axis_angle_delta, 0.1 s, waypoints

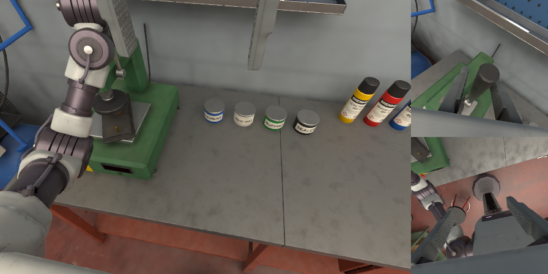R 303 62 1507, 0 0 -100, 0 -100 0, 104. L 704 407 1314, 76 39 -52, 47 -89 1, 40. Camera 130 16 1605, 61 11 -79, 18 -98 0

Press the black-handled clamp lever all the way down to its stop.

right position: 0.0 -0.1 -0.1; rotation: 0.83 -0.56 -0.01 0.1
left position: 0.0 0.1 0.0; rotation: -0.37 0.91 0.18 0.4; gripper: 1.4
